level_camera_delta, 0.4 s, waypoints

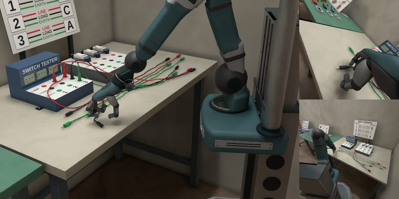R -167 644 1207, -1 99 -10, -100 0 9, 19, tips 17 23 106, 17 71 107, 6 44 74. Base. Camera 667, 0 43 90, 100 1 0

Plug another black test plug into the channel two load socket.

R484501498523468505501t500500500i500501500m500500500 B500500500
